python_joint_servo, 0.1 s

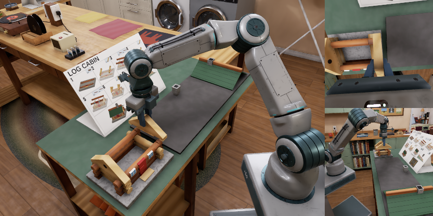R joints -109 -47 -97 96 -47 81 58, 525 -168 150, 0 0 -100, -64 -77 0, 23. Torso joints 455. Camera 457 456 721, 1 -77 -64, -100 4 -6
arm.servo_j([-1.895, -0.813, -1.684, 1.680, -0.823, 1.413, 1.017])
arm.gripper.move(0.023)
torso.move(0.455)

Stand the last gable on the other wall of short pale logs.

arm.servo_j([-1.956, -0.823, -1.711, 1.665, -0.831, 1.400, 1.049])
arm.gripper.move(0.000)
